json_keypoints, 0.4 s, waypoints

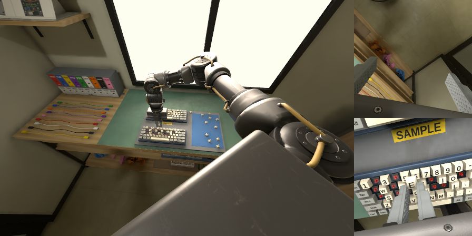R 547 -184 862, -12 9 -99, -59 -81 0, 13. L 432 450 1195, 0 0 -100, 0 100 0, 110. Head -33 50. Camera 115 -41 1457, 54 -35 -77, -54 -84 0
{"right": {"points": [561.2, -194.7, 980.2, 556.5, -171.0, 861.5, 536.8, -197.9, 861.6]}, "left": {"points": [431.9, 450.3, 1314.8, 431.9, 515.3, 1194.8, 431.9, 385.3, 1194.8]}, "head": [-0.569, 0.874]}

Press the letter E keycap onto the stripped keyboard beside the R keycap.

{"right": {"points": [566.6, -149.1, 964.2, 559.8, -128.9, 845.5, 545.1, -147.5, 845.5]}, "left": {"points": [432.3, 450.9, 1315.4, 432.3, 515.9, 1195.4, 432.2, 385.9, 1195.5]}}
